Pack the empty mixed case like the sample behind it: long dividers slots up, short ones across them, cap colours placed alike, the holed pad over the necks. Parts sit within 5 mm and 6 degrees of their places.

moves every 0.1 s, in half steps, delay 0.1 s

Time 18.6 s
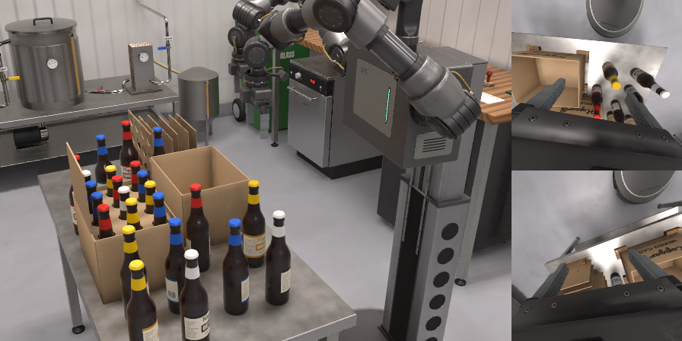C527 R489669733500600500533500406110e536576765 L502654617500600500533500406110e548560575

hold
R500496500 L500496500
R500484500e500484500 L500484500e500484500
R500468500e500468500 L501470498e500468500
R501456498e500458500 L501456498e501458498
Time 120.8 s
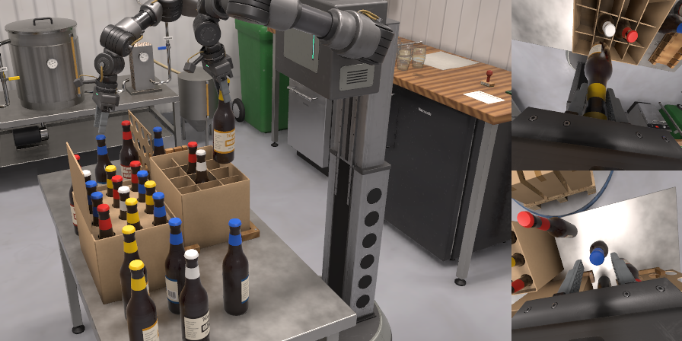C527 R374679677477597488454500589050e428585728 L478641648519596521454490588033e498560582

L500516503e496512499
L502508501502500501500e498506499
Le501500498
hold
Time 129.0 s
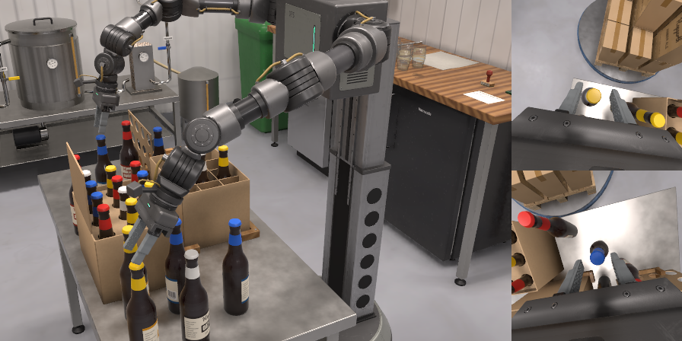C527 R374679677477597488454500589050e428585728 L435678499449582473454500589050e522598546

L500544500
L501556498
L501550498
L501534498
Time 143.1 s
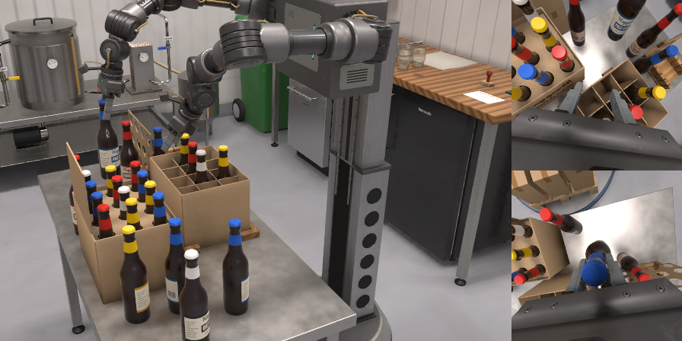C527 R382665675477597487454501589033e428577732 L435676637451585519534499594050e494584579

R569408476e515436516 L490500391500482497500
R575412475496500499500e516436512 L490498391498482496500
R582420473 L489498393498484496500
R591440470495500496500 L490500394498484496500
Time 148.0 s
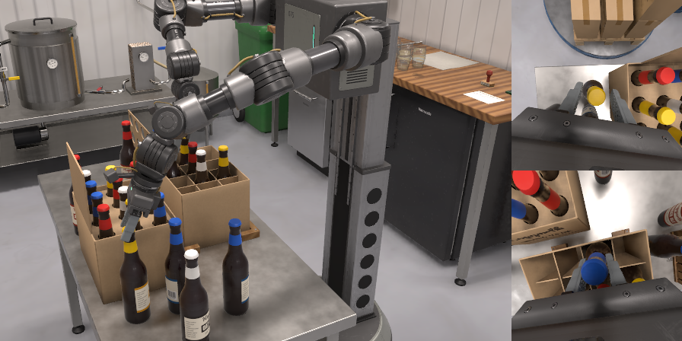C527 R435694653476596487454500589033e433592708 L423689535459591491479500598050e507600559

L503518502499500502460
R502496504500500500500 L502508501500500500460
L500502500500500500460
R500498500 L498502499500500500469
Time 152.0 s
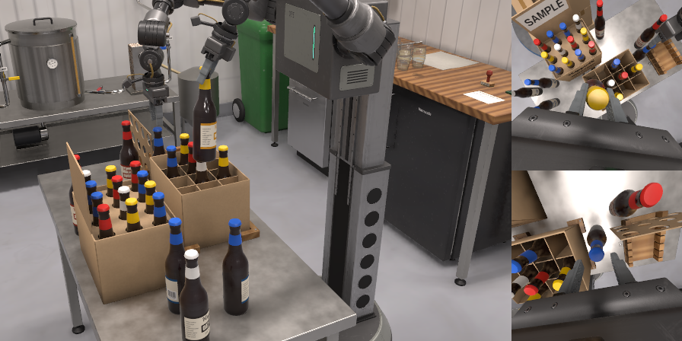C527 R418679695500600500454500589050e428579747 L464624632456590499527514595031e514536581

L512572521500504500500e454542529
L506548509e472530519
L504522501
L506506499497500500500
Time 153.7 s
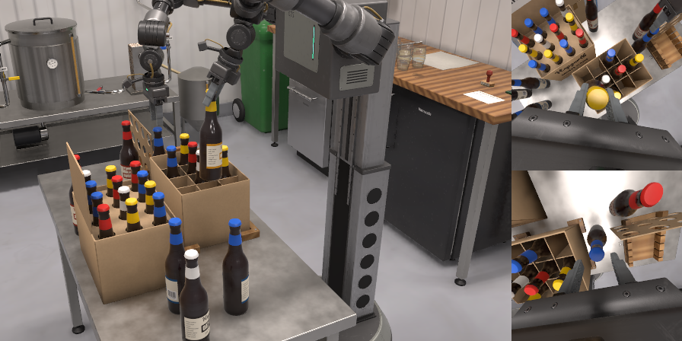C527 R418679695500600500454500589050e428579747 L467643638456590500530514594031e502546588

L509520491
L511514495
L512510501500500500500
R503498500 L507508500500500500500
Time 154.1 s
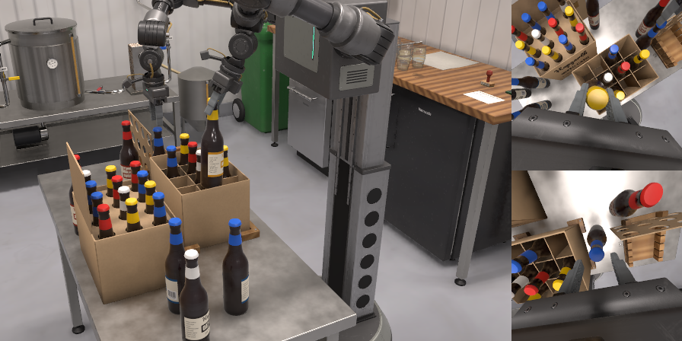C527 R418679695500600500454500589050e428579747 L468648637456590499530515594031e500550588

L502512497501500498500
L501514496
hold
hold
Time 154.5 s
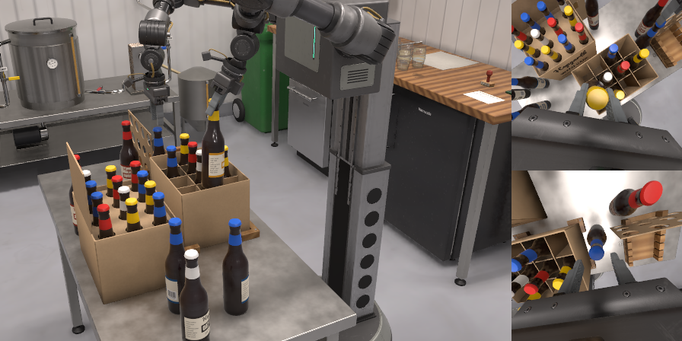C527 R419679695500600500454500589050e428579747 L469648637455589500530515594031e500551587

L501504498
L501492498
L499474502
L495456506
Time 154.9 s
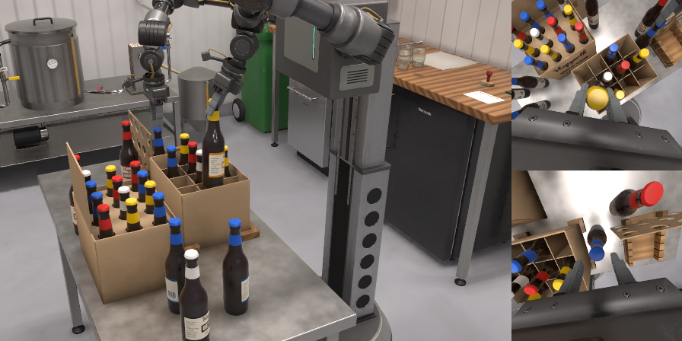C527 R418679695500600500454500589050e428579747 L469648637456590500530514594031e500551587

L497458508
L500470507498500503500
L499480504
L499488502e505488506
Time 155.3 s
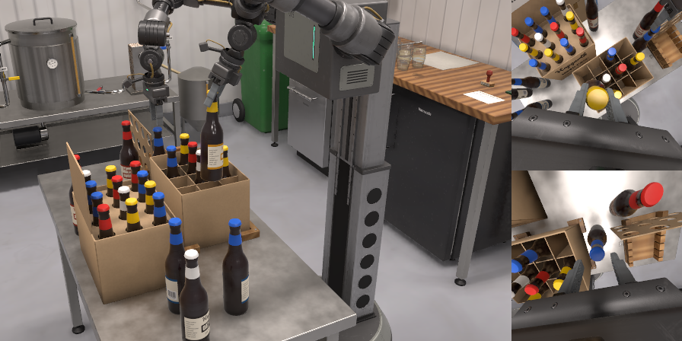C527 R418679695500600500454500589050e428579747 L468642638456590500530515594031e503546587

Le504492505
L500494500
hold
hold
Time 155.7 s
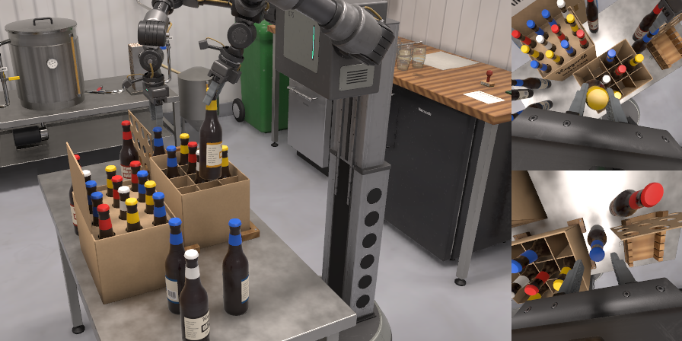C527 R418679695500600500454500589050e428579747 L467641638455590500530515594031e503545588

hold
hold
hold
L500496500
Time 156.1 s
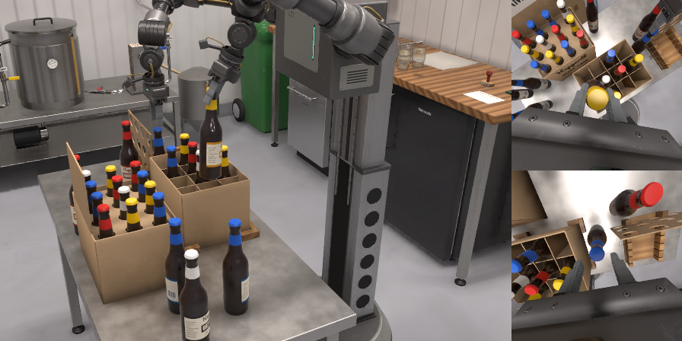C527 R418679695500600500454500589050e428579747 L467641638455589500530515594031e503545588

hold
hold
hold
L503512500497500500500
L502528497
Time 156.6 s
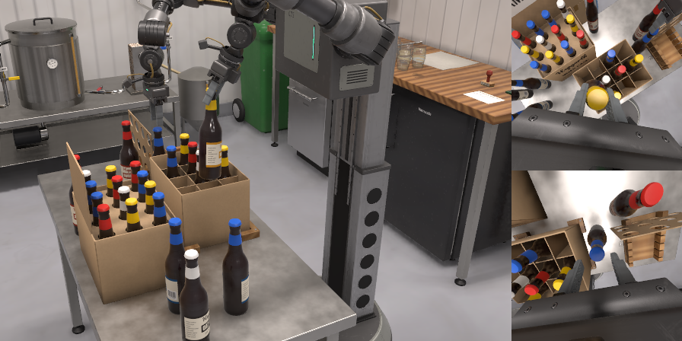C527 R418679695500600500454500589050e428579747 L467641638455589500530515594031e503545588

L505530494
R500500500 L507522490498500499500
L512514494
L512508501
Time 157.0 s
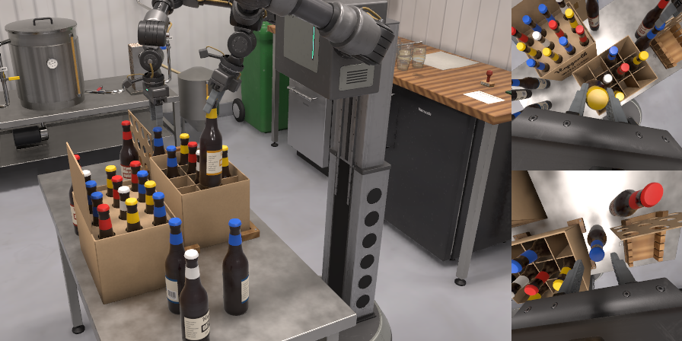C527 R418679695500600500454500589050e428579747 L467647637456590499530516594031e500550588

L509508501e495504504
L501508498500500500500e498508496
L500504497e499504494
Le501498498
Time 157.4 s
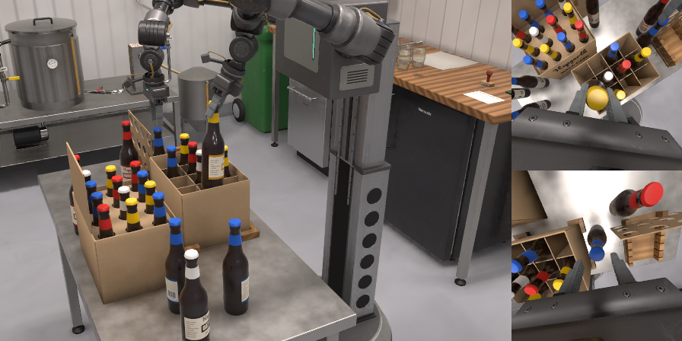C527 R418679695500600500454500589050e428579747 L468650637456590499530515594031e499553587

Le502494501
hold
hold
hold
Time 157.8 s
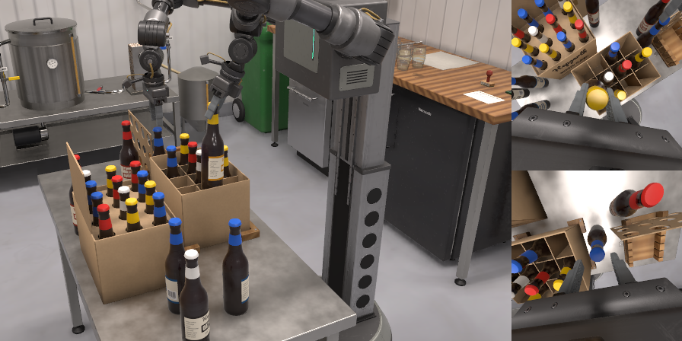C527 R418679695500600500454500589050e428579747 L468651636456590500530515594031e499553587

L498514486507500497500e507522463
L494536471514500495500e514550426
L495554466514500495500e511570427
L496562475510500497500e504570451
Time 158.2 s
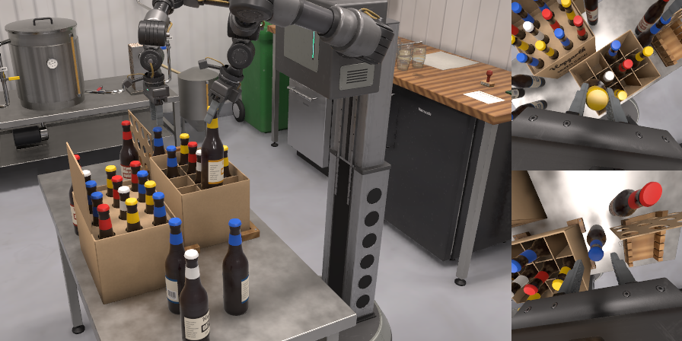C527 R418679695500600500454500589050e428579747 L467655634458591504530509595031e500559579

L499570487e493568475
L500566497e489564487
L502540504500500500500e492538497
Le498508499
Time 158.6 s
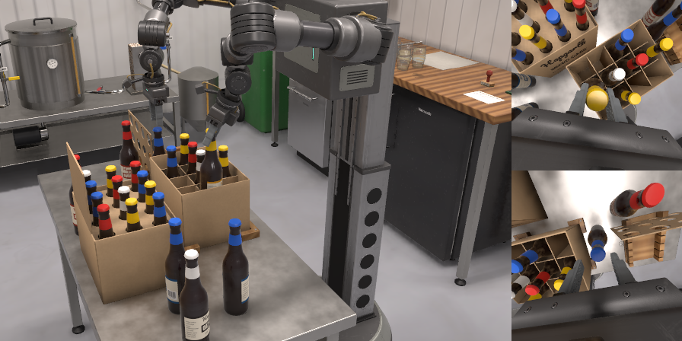C527 R418679694500600500454500589050e428579747 L466670630459591508530505595031e499575572

hold
hold
L501490498
L498480499
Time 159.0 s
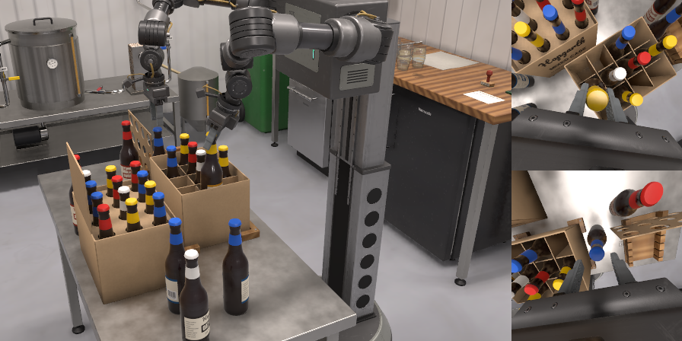C527 R418679695500600500454500589050e428579747 L467671630459591508530505595031e499576572

L488474496501500496500
L481476492503500492500
L486484492
L496494495e503494500
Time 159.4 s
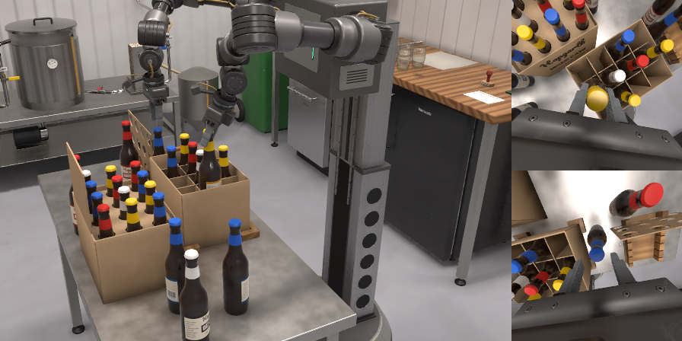C527 R418679695500600500454500589050e428579747 L464668629463592510530502595031e501573570

L501504498e498502503
L503510500e495506506
L502512501e495512504
L502512501e495510504
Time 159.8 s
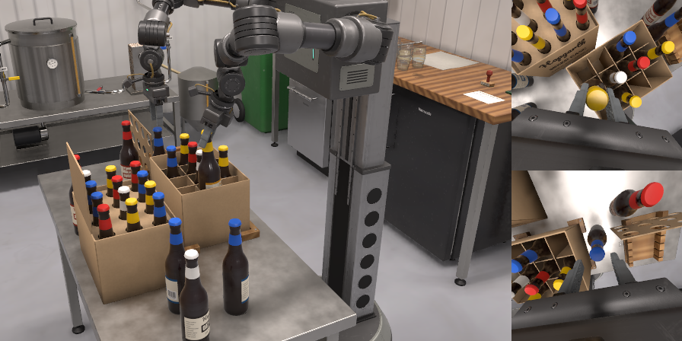C527 R418679695500600500454500589050e428579747 L464670629463592511530501595031e501574569

L501506498e496504505
Le498498503
hold
hold
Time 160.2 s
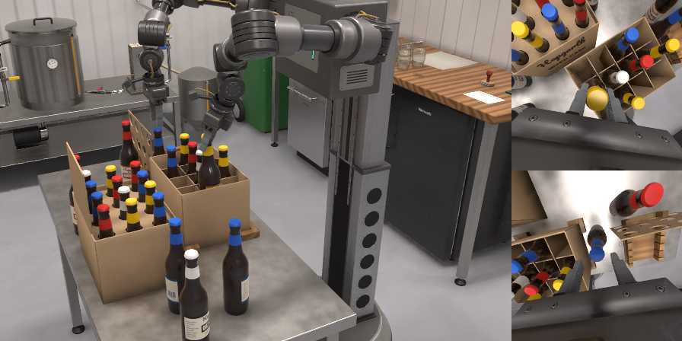C527 R418679695500600500454500589050e428579747 L464672629463592511530501595031e501576569

R502510501 L509534504496500505500
R502526501 L517572507497500508500
R500546500 L514586505e488578503
R498562499e496522492 L503576500e499570494
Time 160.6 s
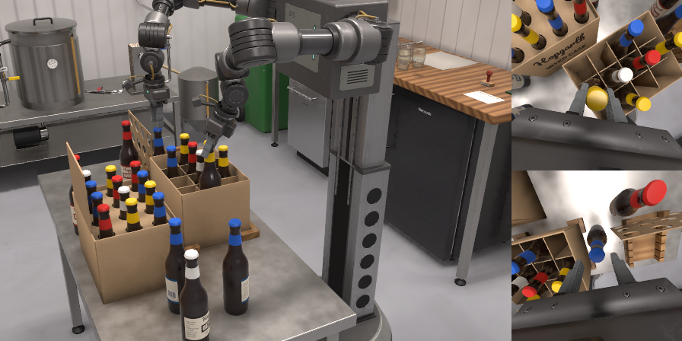C527 R419681695500600500454500589050e428581747 L465680630461591509530503595031e499584570

R500568500e496544485 L501550498
R503566500 L503528500501500498519
R502550501
R502534504499500502460
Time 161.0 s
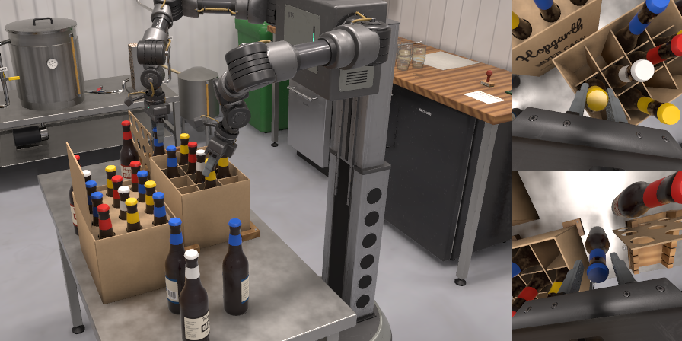C527 R418695694500600500454500589050e427590744 L465693629461591510530503595031e499596570

R502518501500500500460 L504496501
R500508500500500500460 L501496498
R500502497500500500461 L500480497
L501458498e499458502
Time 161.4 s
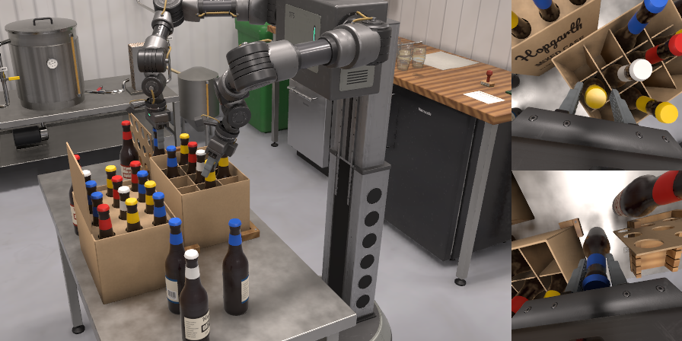C527 R418700695500600500454500589035e427594743 L465692630461591510530503595050e499595570

L501432496e503434500
L498420486500496500500e511422495
L492444460500488497500
R500498500 L488474432501482496500
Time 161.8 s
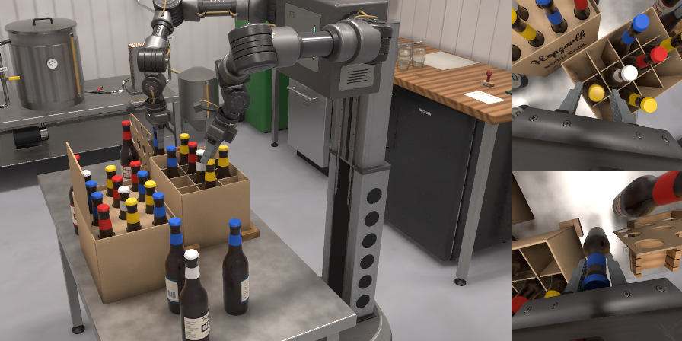C527 R418700695500600500454500589034e427594743 L465679628460591510529502596050e500582569

R500480497 L484490407501476496500
R500456497 L482498391499472494500
R500420497 L483500387500470493500
R503392500 L485500391500470493500e543496457
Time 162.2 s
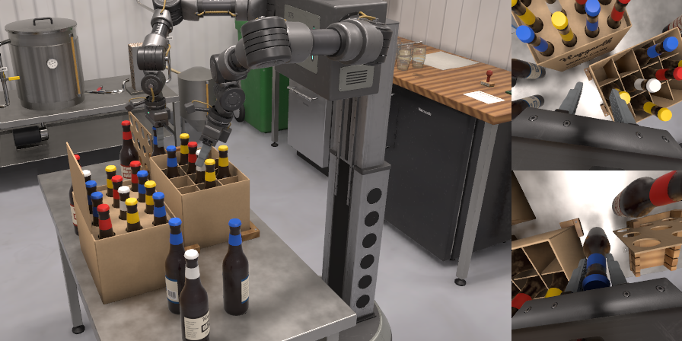C527 R418697695501600500454500589034e427591744 L462676610463593503512502599050e509579559

R504382501 L487498392499470494500e537496465
R503386500 L485498391501470496500e539496467
R500388500 L483502387501470496500
R500388497 L480500387501472496500
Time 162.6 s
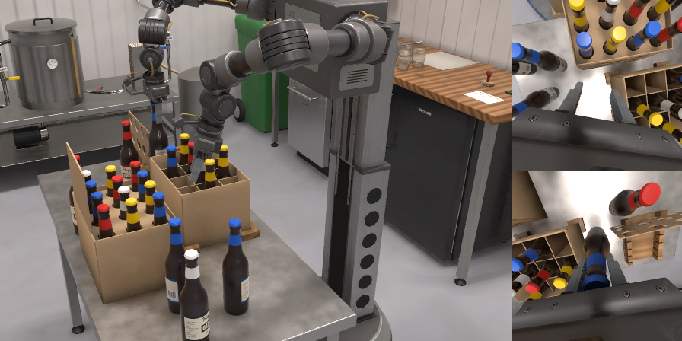C527 R419675695500600500454500589034e428576748 L459676586467594496490501599050e518578550

R502388497 L484500389502472494500
R508388496e523430506 L485500391502470494500
R519390491502502501500e530418497 L486498396501470496500
R529394484502504501500e534414487 L486500406502474497500
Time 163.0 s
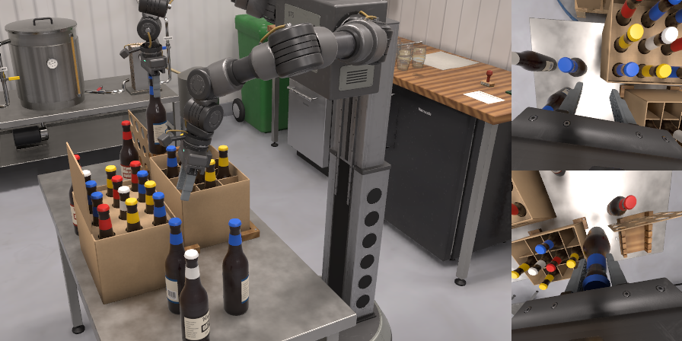C527 R419652694500600500454500589034e432562751 L454676561473596491468500595050e523580546

R538398475502506501500e536420481 L492508433501482498500
R548404468502508501500e543418474 L495514459500490500500
R561424460503508502500e540430465 L497512480500494500500
R574444455505510504500e531448453 L500506490
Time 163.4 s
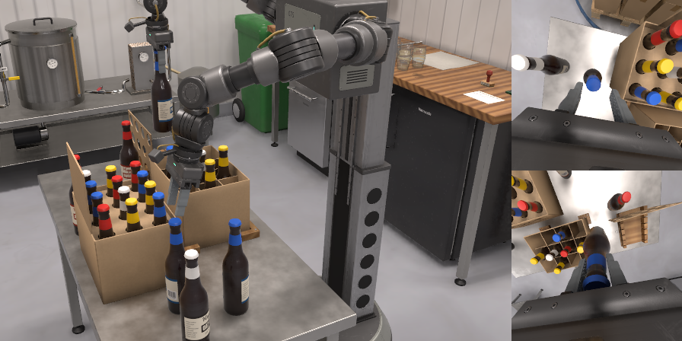C527 R426631690500600502458498591034e440545747 L452678546477597489455499589050e523582546

R584470449505512504500e521468444
R586488446504514501500e516480437
R587496444504514501500e516486430
R586496446506514502500e521486426
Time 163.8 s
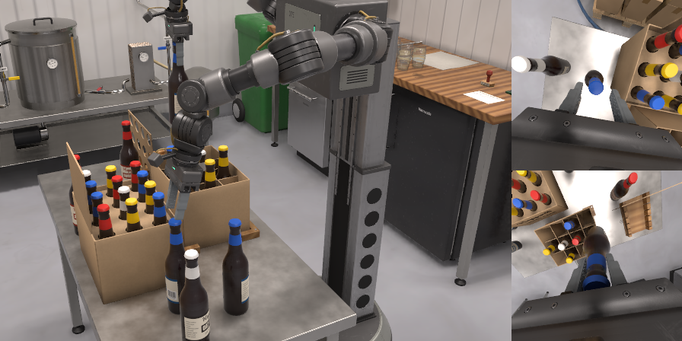C527 R443624679498600505466494594034e445537736 L452679545477597489454499589050e523583546

R581496450504512501500e523488430
R570494457504510501500e523490438
R558494468503508502500e520494448
R545500476503506502500e516498457
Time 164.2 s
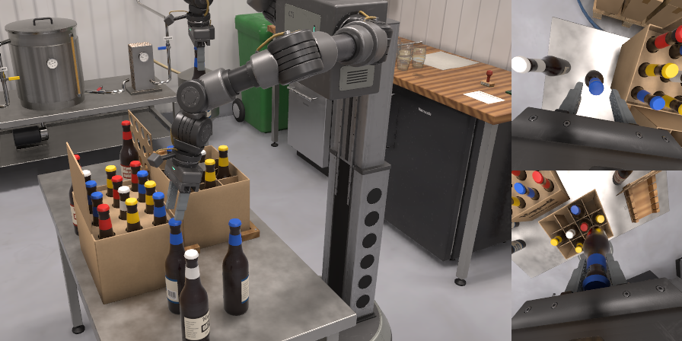C527 R460624668498600509475491596034e450534721 L452679545477597489454499589050e523583546

R529520484e503510465
R517544490501502498500e492526467
R505572496e480544466
R500588500e477556464
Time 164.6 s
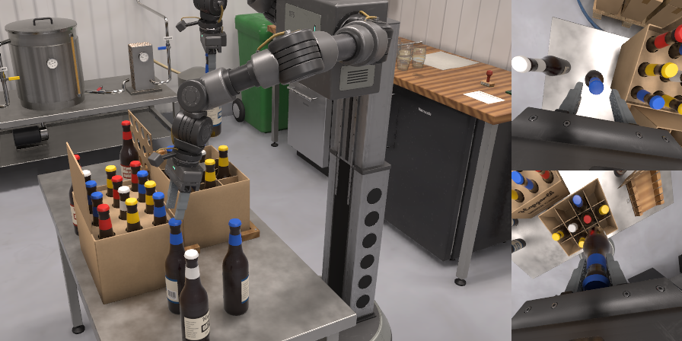C527 R468629664498599510478490597034e450537713 L452679545477597489454499589050e523583546

R502572501502500501500e481548469
R502544501e490532480
R502520501e497516488
R503506502e500506493
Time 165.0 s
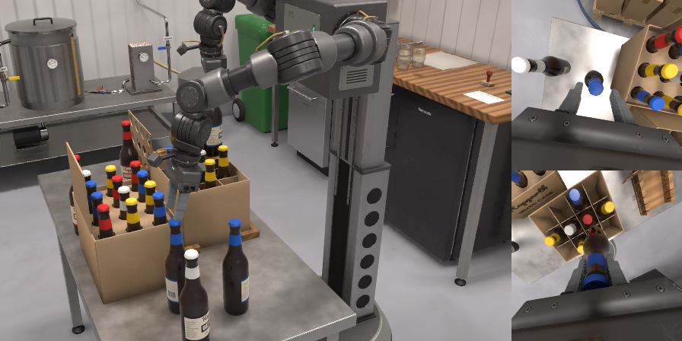C527 R467645664498599510478490597034e445548707 L452679545477597489454499589050e523583546

R503498502e502500497
R502496501e503498500
Re503498500
L500498500
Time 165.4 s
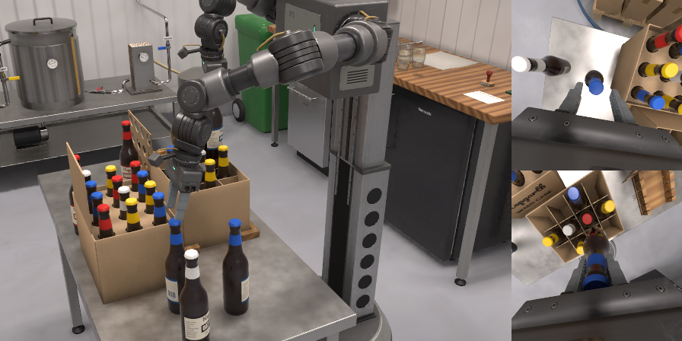C527 R468647664498599510478489597034e445549706 L452679545477597489454499589050e523583546

R502496501
R503510502
R505524504
R509526504503500500500
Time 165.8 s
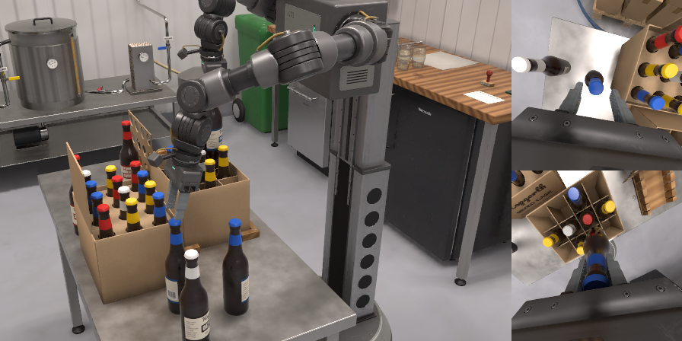C527 R468648664498599510478490597034e445550706 L452679545477597489454499589050e523583546

R511522505
R510514500
R508508496
R504506498e499504494
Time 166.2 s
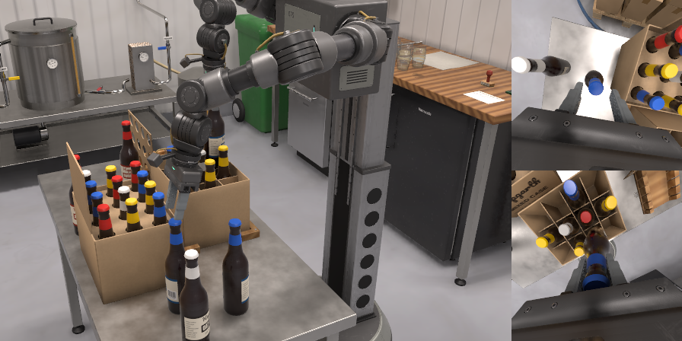C527 R469654665498599511478489597034e444555703 L452679545477597489454499589050e523583546

R501510506498500499500e495508504
R497524515494500498500e484516518
R492538521491500496500e472532532
R493552520492502494500e470546528
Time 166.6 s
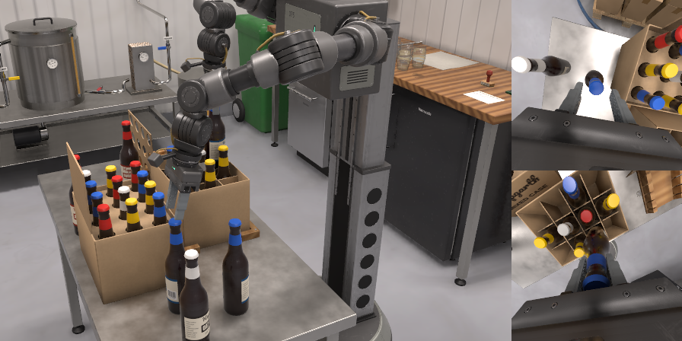C527 R469659665498600508478491597034e442558704 L452679545477597489454499589050e523583546

R497562515494500495500e476556512
R499568509e481562499
R500564503500500500500e490554490
R502538501e497532490
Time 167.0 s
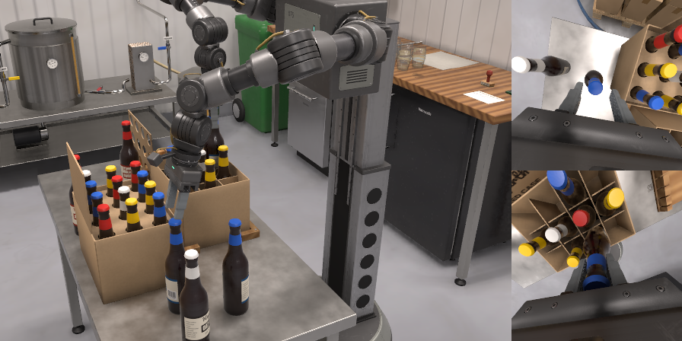C527 R468673669502600503478498598034e436570708 L452678545477597489454500589050e523583546

Re501508496
R502492501
hold
hold
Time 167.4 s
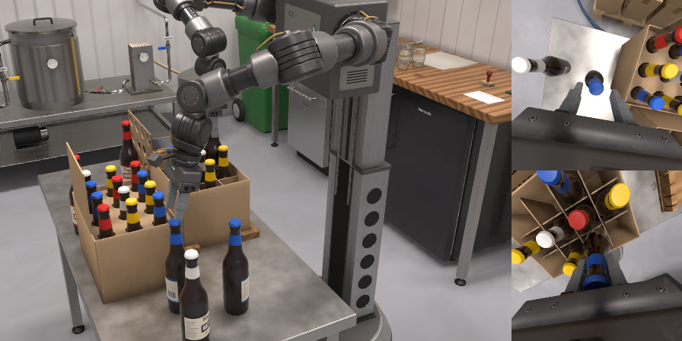C527 R468678669502600503478497598034e435575707 L452679545477597489454499589050e523583546

hold
R502534501 L500518500
R500574503498500499500e493562493 L502540501
R500586507498500499500e494570495 L502566501
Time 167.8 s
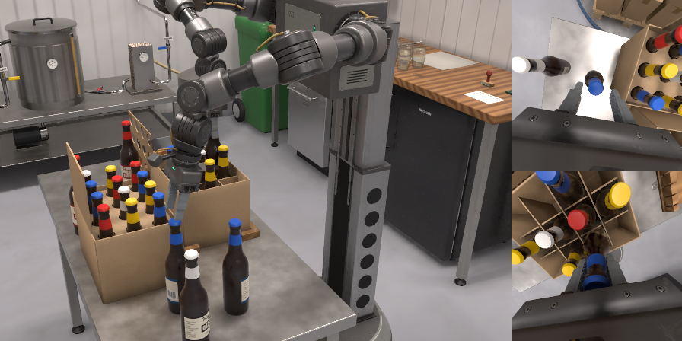C527 R468681669502600503478498598034e435578706 L452680545477597489454499589050e522584546

R498572506e498564496 L500580500e490564503
R499548504499500502500e500544497 L503572500e493562503
R502526501499500502516e501520496 L503548500500500500460
L503526502500500500460
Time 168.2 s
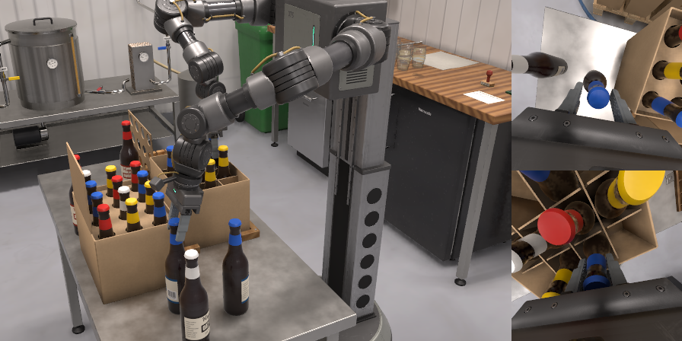C527 R467698670502600501478499598034e434592706 L452695545477597489454500589050e520595547

L503510502499500502460
L500502500499500502460
R499494502 L500500500500500500466
R498476499
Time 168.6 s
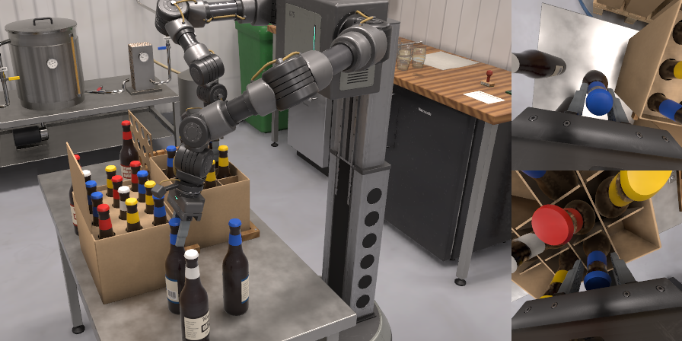C527 R468699670502600501478499598050e434592705 L452699545477597488454500589033e520598548

R500454500
R500426500
R495406496 L500496500
R476420492499496504500 L500478500
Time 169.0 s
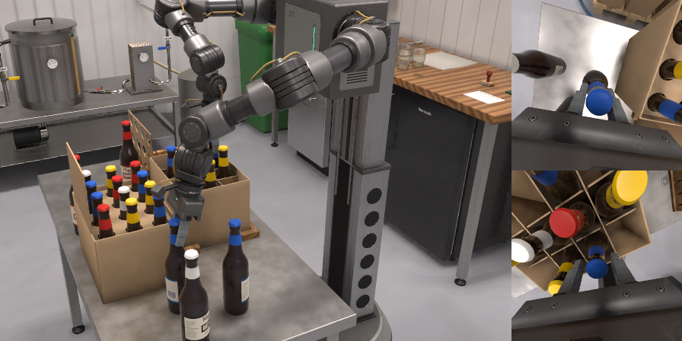C527 R468689670501600501478500598050e434584707 L452699545477597488454500589033e520598548

R451446486499492509500e505446514 L500452500
R422472478496490512500e503464512 L497414500
R403490474495486516500 L499386502
R392498471494484518500 L499376504
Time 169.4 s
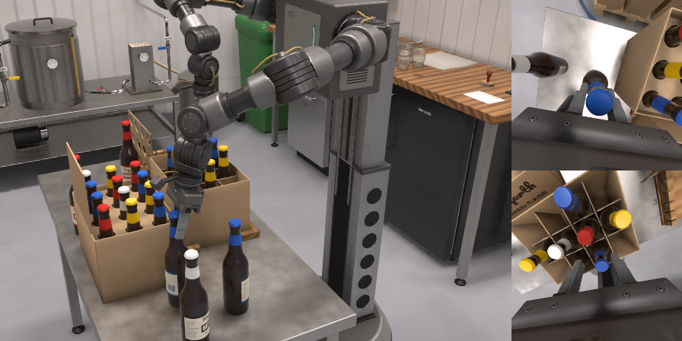C527 R457677666496600499474500596050e434572710 L452691544478597489454500589033e521592547

R389498469494484518500 L500380503
R387500468492484519500 L500382503
R389500466492484519500e497504508 L499382504
R389500466492484519500 L500386517
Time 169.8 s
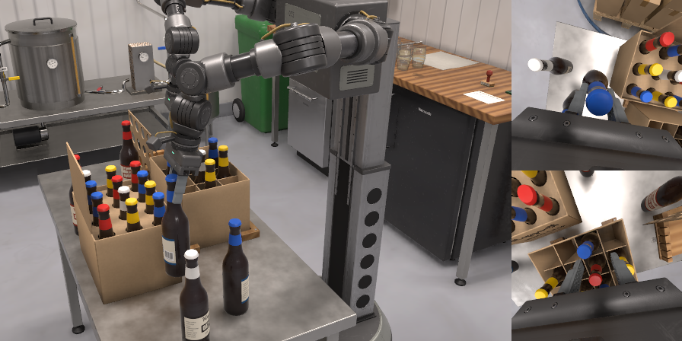C527 R434676659484598494462500593050e433573713 L452666545477597488454500589033e525577545

R388496464490484520500e491528509 L498384530e508432516
R389498466489484519500 L497388545502500501500e505432521
R389498469489484519500 L496394556e502438524
R389498466489484519500e492540504 L494400570500500503500e499432532
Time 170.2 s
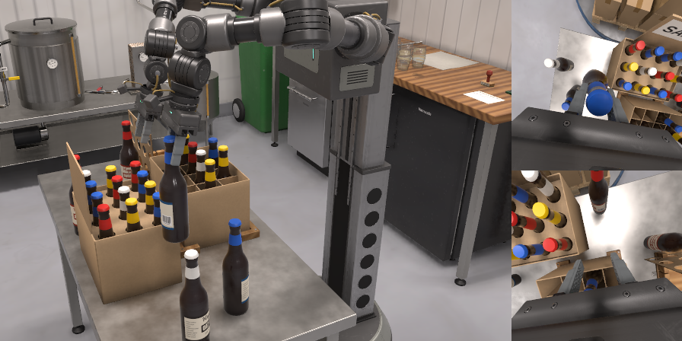C527 R410676651473595485452500588050e432577714 L452643550477597489454499589033e527564548

R390498465489484519500e493546503 L497408576502500504500e497428538
R390498468488484516500e499540492 L496430588503500502500e492444539
R391498466488484516500e503536482 L496452601503500502500e483454544
R396498467487484518500 L495472610503500502500e479460546
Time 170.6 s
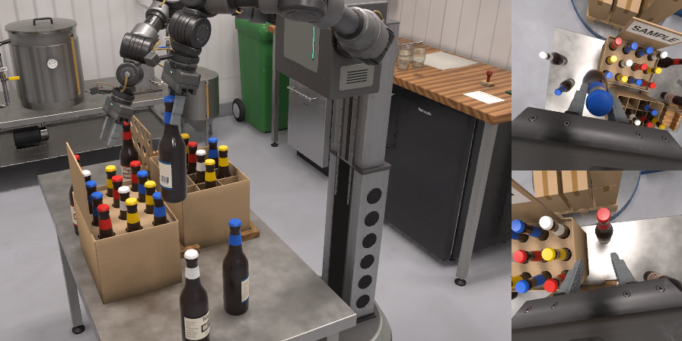C527 R386676643464590474442500581050e432585713 L451625566476597490454497589033e526550556

R406500469488486516500 L495486610503500502500e473472544
R430506477490490510500 L495494613e466482544
R462514485493494507500 L494494611503500502500e463488547
R481514492 L495494613503500502500e464490550
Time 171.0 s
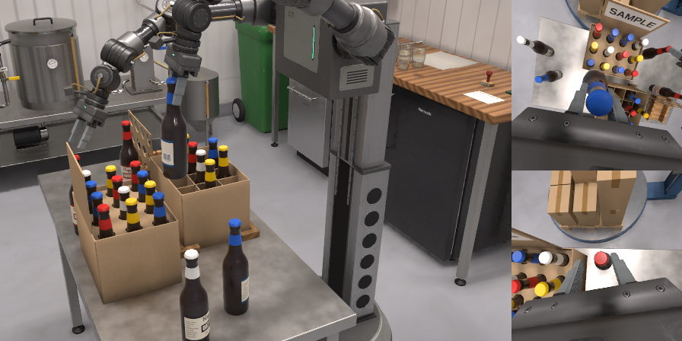C527 R366676637459584464434500575050e434594706 L449622589475597492454495588033e519544565

R492508497498498503500e504524495 L496494611503500502500e464490553
R498502499 L496494611503502502500e463490557
L497498604503500502500e465494556
L497516589503500502500e464506550
